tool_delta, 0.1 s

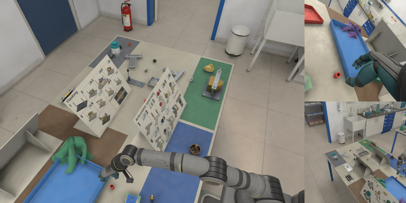R -196 914 304, 1 100 0, -99 1 -14, 36, tips 12 15 104, 17 64 105, 3 64 105. Base. Camera 1032, -1 77 64, 100 1 0

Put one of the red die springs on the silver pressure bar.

R507511532499500502501t500500500i501500500m501500500 B500500500
